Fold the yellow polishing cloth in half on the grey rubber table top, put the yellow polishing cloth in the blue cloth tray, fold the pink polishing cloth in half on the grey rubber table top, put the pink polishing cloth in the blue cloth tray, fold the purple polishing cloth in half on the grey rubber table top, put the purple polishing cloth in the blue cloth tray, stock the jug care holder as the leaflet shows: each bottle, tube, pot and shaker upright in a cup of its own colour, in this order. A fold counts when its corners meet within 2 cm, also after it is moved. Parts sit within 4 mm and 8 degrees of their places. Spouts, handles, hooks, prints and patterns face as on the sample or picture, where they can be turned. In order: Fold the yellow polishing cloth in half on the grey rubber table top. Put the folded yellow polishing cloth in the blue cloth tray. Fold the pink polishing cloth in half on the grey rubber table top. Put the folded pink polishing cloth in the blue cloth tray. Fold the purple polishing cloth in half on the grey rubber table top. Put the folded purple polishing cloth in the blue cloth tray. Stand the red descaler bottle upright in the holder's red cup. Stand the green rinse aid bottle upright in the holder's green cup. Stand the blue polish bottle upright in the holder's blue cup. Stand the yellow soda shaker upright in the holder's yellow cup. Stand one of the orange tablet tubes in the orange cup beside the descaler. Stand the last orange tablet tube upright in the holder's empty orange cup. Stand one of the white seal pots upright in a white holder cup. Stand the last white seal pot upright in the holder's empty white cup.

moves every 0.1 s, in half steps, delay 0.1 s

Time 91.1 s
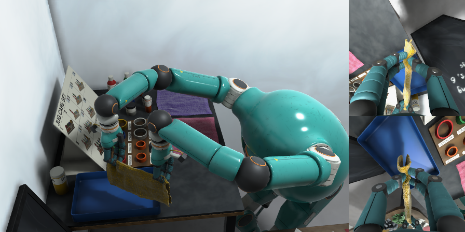C538 R448729488500600500546500589000t500492647i512508647m488507648e486686550 L489730466500600500454500411000t500508646i512494647m488494647e550683424

hold
hold
hold
hold
R497500500500498500500 L499500504500498500500
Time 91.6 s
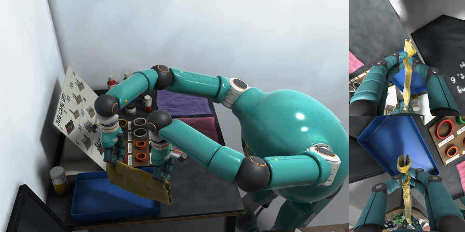C538 R448729488500600500546500589000t500492647i512508647m488507648e486686550 L489730466500600500454500411000t500508646i512494647m488494647e550683424

R492500500500496500500 L496500507500496500500
R487500498500492503500 L493500513500492503500
R483500500500490503500 L491500517500490503500
R480500502500488503500 L488500522500488503500
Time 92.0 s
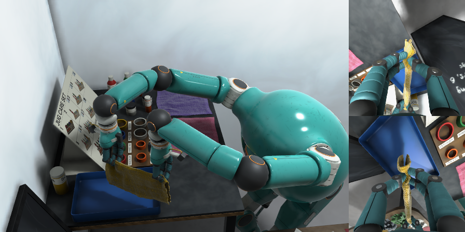C538 R446729488499600500543500590000t500492647i512508647m488507648e486686549 L488730467499600500457500410000t500508646i512494647m488494647e550683426

R476502504500486503500 L485502525500486503500
R473502504499484504500 L484502529499484504500
R474502505499482504500 L484500532499482504500
R476500507500482506500 L484500535500482503500
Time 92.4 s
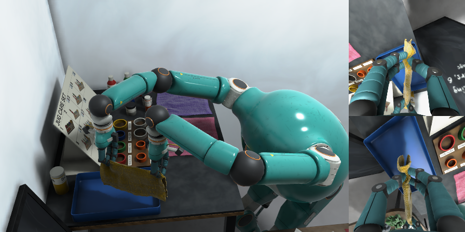C538 R441729488497600500533501594000t500492647i512508647m488507648e486687547 L485730473497600500467499406000t500508646i512494647m488494647e547682430

R474502508500482506500 L482502534501484504500
R473504509499484504500 L481504535500484506500
R474504511500484503500 L481504535499482504500
R477502511500484503500 L482502536500482503500
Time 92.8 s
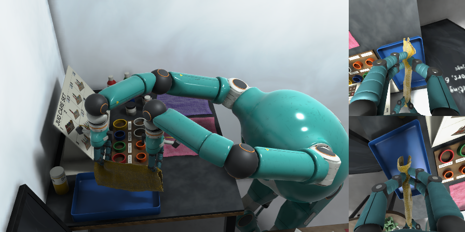C538 R436730490494600499520502598000t500492647i512508647m488506648e486688546 L481730480494600499480498402000t500508646i512494647m488494647e544682437

R477502511500484506500 L481502538500484503500
R476502512500484506500 L481504541500484506500
R476504515500484506500 L479506542500486506500
R476506518500484506500 L478508546500486506500
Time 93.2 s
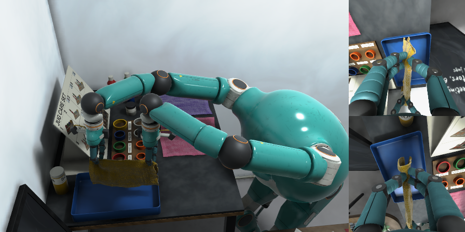C538 R431730492491600498508503600000t500492647i512508647m488507648e486689546 L477731489492600498493497400000t500508646i512494647m488494647e542683446

R473510524500486506500 L475508552500486506500
R475512526500488506500 L475510552500486506500
R480514525500488506500 L478514546500488506500
R484516521500488506500 L484516538500488506500
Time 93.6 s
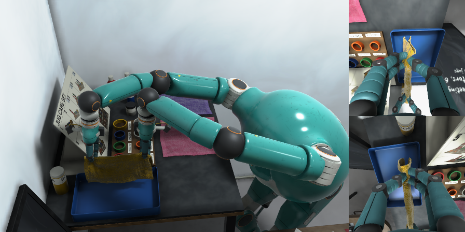C538 R425732497488599497497503600000t500492647i512508647m488507648e484691550 L472733500488599496504497400000t500508646i512494647m488494647e539685458

R491518517500490506500 L490520527500490506500
R496524513500494503500 L495528518501494504500
R498530510 L500536511
R498530507 L500538506
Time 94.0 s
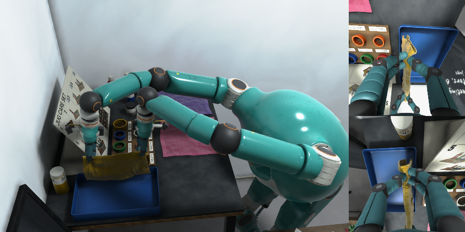C538 R423737501485599496489503599000t500492647i512508647m488507648e483692556 L469738506485599495511497401000t500508646i512494647m488494647e538687464

R499526504 L500536503
R500522503 L500530503
R500516500 L501520501
R500508500 L501510501
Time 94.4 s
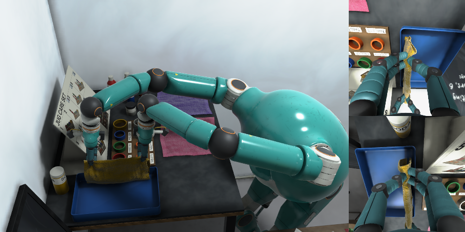C538 R423743502485599496489503599000t500492647i512508647m488507648e482695559 L469746507485599496511497401000t500508646i512494647m488494647e536691463

hold
hold
hold
hold
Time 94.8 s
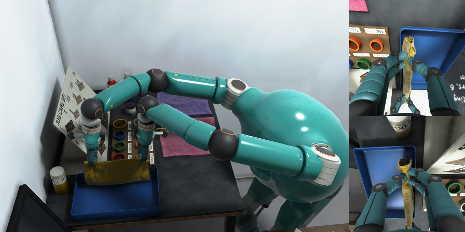C538 R423744502485599496489503599000t500492647i512508647m488507648e482695559 L469747507485599496511497401000t500508646i512494647m488494647e536691463

hold
hold
hold
hold
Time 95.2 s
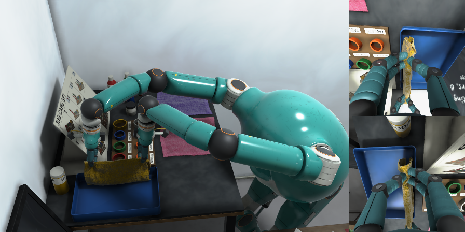C538 R423744502485599496489503599000t500492647i512508647m488507648e482695559 L469747507485599496511497401000t500508646i512494647m488494647e536691463

hold
hold
hold
R500502497 L501502496
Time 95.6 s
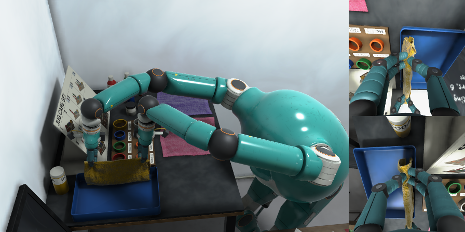C538 R423744502485599496489503599000t500492647i512508647m488507648e482695559 L469747507485599496511497401000t500508646i512494647m488494647e536691463

R500504492 L502504493
R499508487 L502506487
R500510483 L500508483
R502514479 L502510479
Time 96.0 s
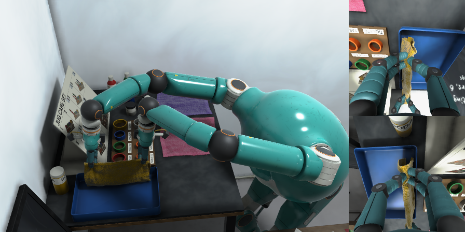C538 R423744501485599496489503599000t500492647i512508647m488507648e482695558 L469747506485599496511497401000t500508646i512494647m488494647e536691461

R503516477 L503512477
R502518476 L505516476
R502518476 L503518475
R502520476 L502518476
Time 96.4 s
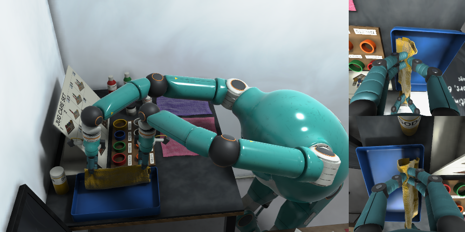C538 R423748496485599496489503599000t500492647i512508647m488507648e482697554 L470750501485599496511497401000t500508646i512494647m488494647e536692456

R503520477499500501500 L503518477
R502520479 L503518477
R503522477 L503518477499500501500
R503522477 L503520477
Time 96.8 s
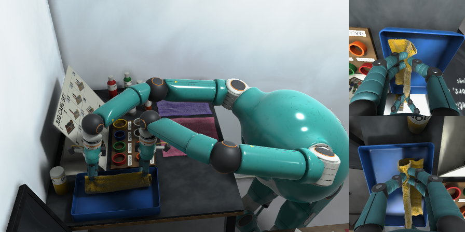C538 R424753490484599495489503599000t500492647i512508647m488507648e482700549 L470755495485599496511497401000t500508646i512494647m488494647e537693449

R502522479 L502520479
R500522477500498503500 L502520479
R502522479 L503520477
R503522477 L503520477
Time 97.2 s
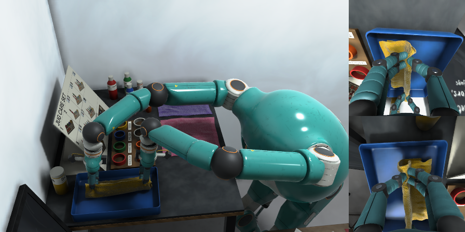C538 R424757486484599495489503599000t500492647i512508647m488507648e482702546 L471759491484599495511497401000t500508646i512494647m488494647e537694446

R502522479 L503520477
R502522479 L502520479
R502522479 L503520480500500503500
R503522477 L503520480
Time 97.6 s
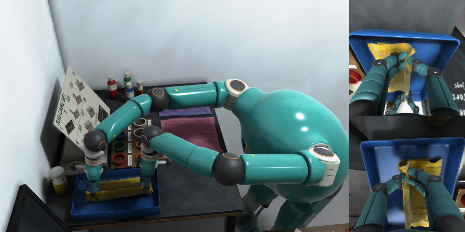C538 R425762481483598495488503599000t500492647i512508647m488507648e483705541 L471763486484599495511497401000t500508646i512494647m488494647e538696441

R502520482 L502518479
R500518483499500501500 L503518483
R500516486 L502514487
R502512490 L502512490
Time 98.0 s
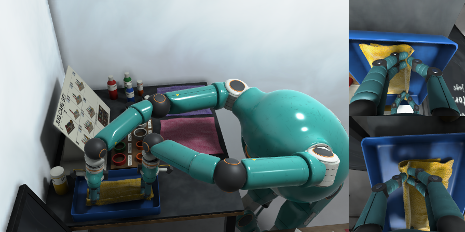C538 R425767476483598495488503599000t500492647i512508647m488507648e484709536 L472768481483598495511497401000t500508646i512494647m488494647e539698437

R502508493 L502508493
hold
L500504497
L499502499
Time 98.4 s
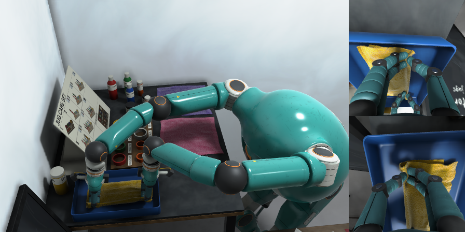C538 R426768475483598495488503599000t500492647i512508647m488506648e485709535 L472769480483598495511497401000t500508646i512494647m488494647e539698436

hold
hold
R499496501 L500494503
R499488504 L500486506
R498476507499502501500 L498474507499498501500
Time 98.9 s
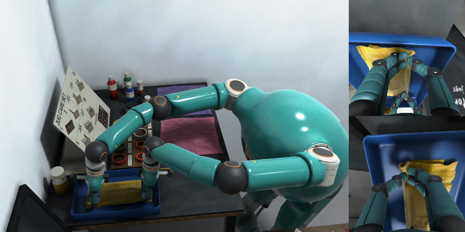C538 R426768475483598495488503599000t500492647i512508647m488506648e485709535 L472769480483598495511497401000t500508646i512494647m488494647e539698436

R498466507 L500468508
R499462504500500503500 L500464508499500501500
R500462503500500503500 L499462504499500501500
R499462501500500503500 L500464503500500503500
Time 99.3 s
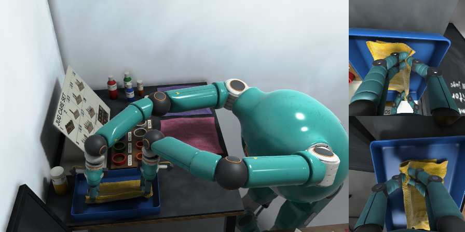C538 R425761476481598494489504599000t500492647i512508647m488506648e484706537 L472762482482598494511496401000t500508646i512494647m488494647e539695438

R499462499499500504500 L500464500500500503500
R500464497497500506500 L501464496499500501500
R500462494497500506500 L500466492497500503500e510476499
R500464489499500504500 L500466489e510478496
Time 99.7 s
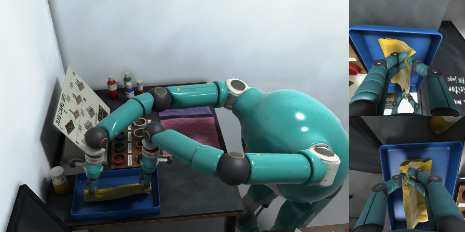C538 R425753476478597493489504599000t500492647i512508647m488506648e485701538 L472754482480598493511496401000t500508646i512494647m488494647e541691438

R503466483499500504500 L502468484500500503500e510482490
R503466480498500507500 L502470482e513482487
R500468480498500507500 L503474480500500503500
R499476484499500504500 L502480484
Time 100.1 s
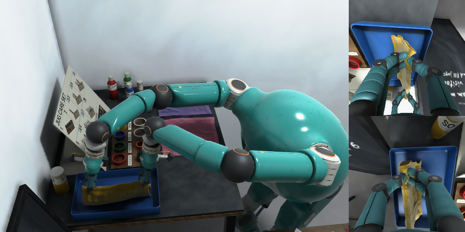C538 R426744473474596492489506599000t500492647i512508647m488506648e487697535 L472746478478597493511495401000t500508646i512494647m488494647e544686435

R500484489 L500486489
L500492494
R500498497 L501498499
hold
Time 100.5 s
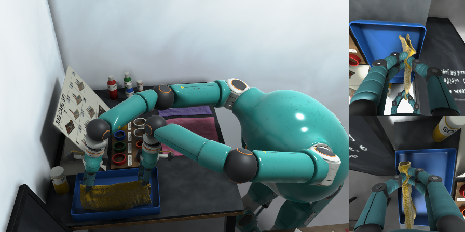C538 R426741471473596491488506599000t500492647i512508647m488506648e488696533 L472744476477597493511495401000t500508646i512494647m488494647e544685434

hold
hold
hold
hold
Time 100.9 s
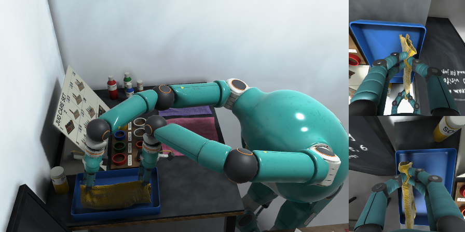C538 R426741470473596491488506599000t500492647i512508647m488506648e488696533 L472744476477597493511495401000t500508646i512494647m488494647e544685434

hold
hold
hold
hold
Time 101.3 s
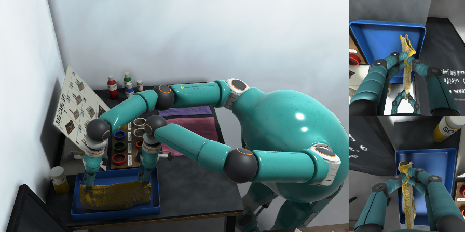C538 R426741470473596491488506599000t500492647i512508647m488506648e488696533 L472744476477597493511495401000t500508646i512494647m488494647e544685434

hold
hold
hold
hold
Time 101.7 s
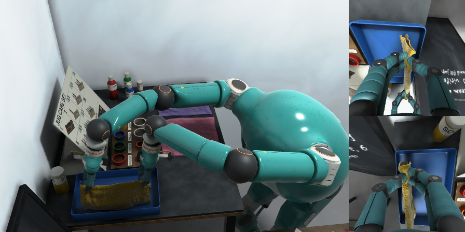C538 R426741470473596491488506599000t500492647i512508647m488506648e488696533 L472744476477597493511495401000t500508646i512494647m488494647e544685434

hold
hold
hold
R500498500 L500494494
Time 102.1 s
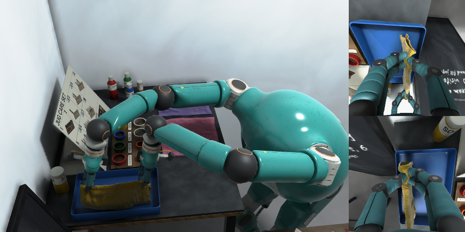C538 R426741470473596491489506599000t500492647i512508647m488506648e488696533 L472744476477597493511495401000t500508646i512494647m488494647e544685434

R500494497500500503500 L500488489
R500490497 L502484484
R501490499 L503484483
R501492499499500501500 L502484484499500501500
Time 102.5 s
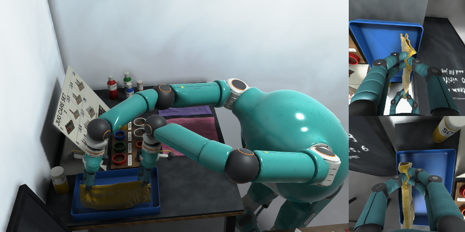C538 R426740470472595491489506599000t500492647i512508647m488506648e488696533 L472742474477597493511495401000t500508646i512494647m488494647e545684433

R500494500 L502488487
R499500501 L500496494
R499506504 L499506504
R498512510501500499500 L498516516
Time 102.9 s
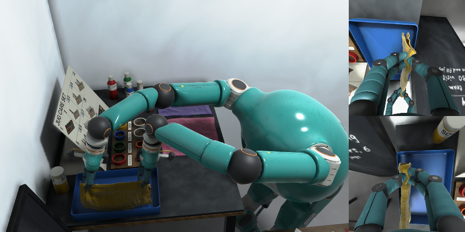C538 R426738470471595490488506599000t500492647i512508647m488506648e488695534 L472739471477597492511495401000t500508646i512494647m488494648e546683432

R497516517501500496500 L498520524500500497500
R497518520501500496500 L498520527
R497516523501500496500 L498518527501500499500
R497516523501500496500 L498516527503500497500
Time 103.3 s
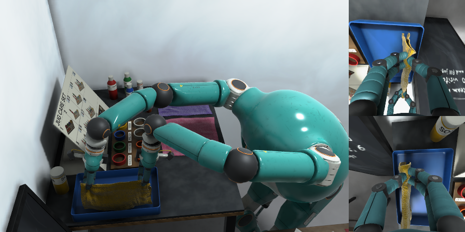C538 R425742474473596492488506599000t500492647i512508647m488506648e486696538 L472744476478597492511495401000t500508646i512494647m488494648e544685436

R497516523501500496500 L497514528501498496500
R497518523501500496500e493500515 L497516528
R497518523501500496500 L498520524500500497500
R498518518501500496500 L498520521
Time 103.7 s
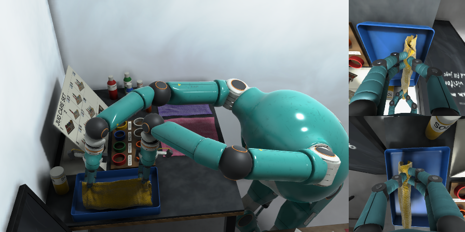C538 R425746479477597493489505599000t500492647i512508647m488506648e485697542 L471747482481598493512495401000t500508646i512494647m488494648e541688440

R497522520500500494500 L497522523503500497500
R497524520500500494500 L497524523501500496500
R497526520501500496500 L498524521
R498526521501500496500 L498524521500500497500
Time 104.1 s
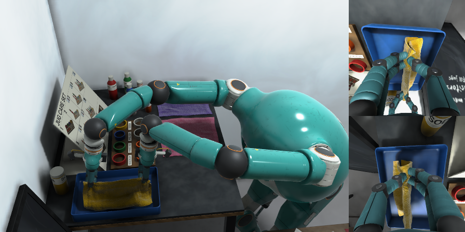C538 R424750483480598493489505599000t500492647i512508647m488506648e483699544 L471752487483598494511496401000t500508646i512494647m488494647e539690444

R497524520 L498524521
R497524520501500496500 L498524521503500497500
R497524520 L497524520503500497500
R498524518501500496500 L497522520500500497500
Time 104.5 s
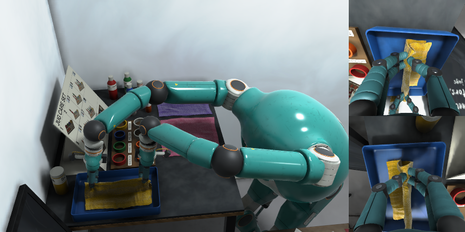C538 R424756488483598494489504599000t500492647i512508647m488506648e482702549 L470758492485599495511497401000t500508646i512494647m488494647e537694448

R498524518 L498522521500500497500
R497524520500500497500 L498524518501500496500
R497524520501500496500 L498524518
R497524517 L498522518501500499500
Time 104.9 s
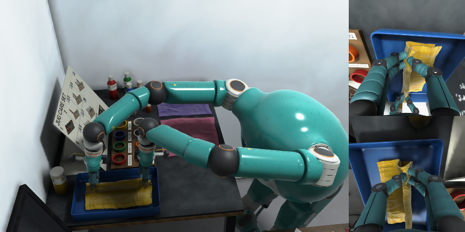C538 R423762492486599495489504599000t500492647i512508647m488506648e480704552 L470763496488599496511497401000t500508646i512494647m488494647e535698453

R498522516501500499500 L498520516501500499500
R498518513501500499500 L498516513500500497500
R498512510 L498512510
R498510507 L498510507
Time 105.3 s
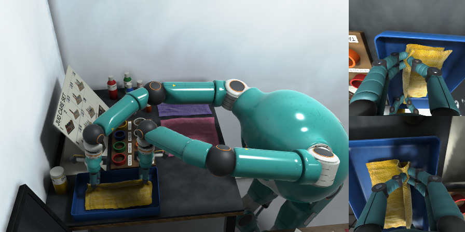C538 R423766495487599496489503599000t500492647i512508647m488506648e480706554 L469767499490599496511497401000t500508646i512494647m488494647e534701456

R499508504500500497500 L500508506501500499500
hold
R500502500500500500500
hold
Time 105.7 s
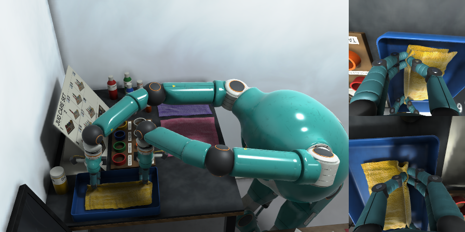C538 R423767496489599496489503599000t500492647i512508647m488506648e480706554 L469768500490599496511498401000t500508646i512494647m488494647e534702457

hold
hold
R500494497 L500494497
R500488494 L500488494499500501500
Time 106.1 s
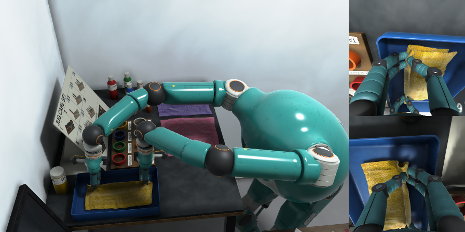C538 R423767496488599496489503599000t500492647i512508647m488506648e480706554 L469768500490599496511498401000t500508646i512494647m488494647e534702457

R500482492500500503500 L502482490
R502478490 L503478486500500503500
R502474487500500503500 L503474483500500503500
R502472484 L503472483500500503500
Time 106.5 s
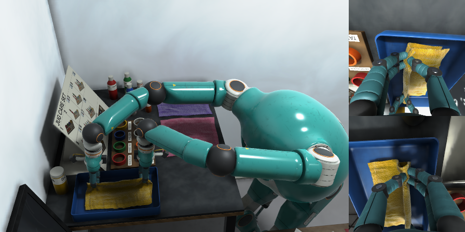C538 R423763494487599496489503599000t500492647i512508647m488506648e480705553 L469764498488599496511497401000t500508646i512494647m488494647e534699454

R503474486499500501500 L503474483500500503500
R502474484499500504500 L503476480
R502476484499500504500 L503476477499500501500
R503478483499500504500 L503476477499500504500
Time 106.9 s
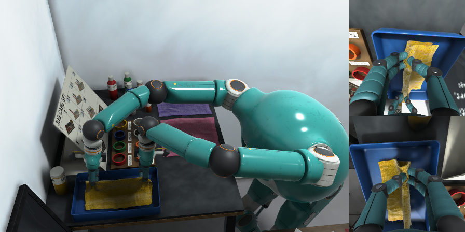C538 R423757491484599495489503599000t500492647i512508647m488506648e481702551 L470758494487599496511497401000t500508646i512494647m488494647e536695450

R502478482 L503478477
R502478482499500504500 L502478476
R502480482 L502480476499500501500
R502484484500500503500 L503482477
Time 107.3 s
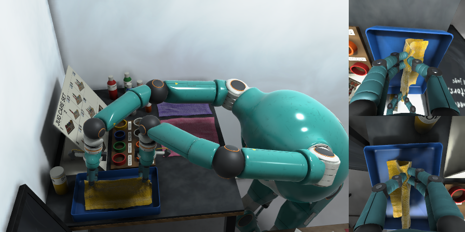C538 R424752487482598494489504599000t500492647i512508647m488506648e482700548 L470753488485599495511497401000t500508646i512494647m488494647e538692446

R502488487500500503500 L503488480499500501500
R500492492 L502492487
R500496494499500501500 L500496494
L500498497
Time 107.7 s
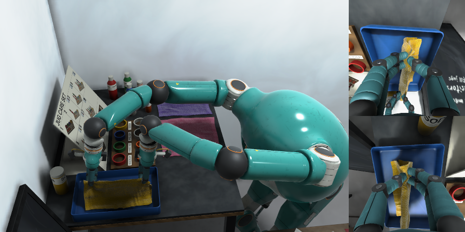C538 R424750484480598494489504599000t500492647i512508647m488506648e483699546 L471751485484599494511496401000t500508646i512494647m488494647e539690442

hold
hold
hold
R498500507 L500500506
R498500513 L501500510
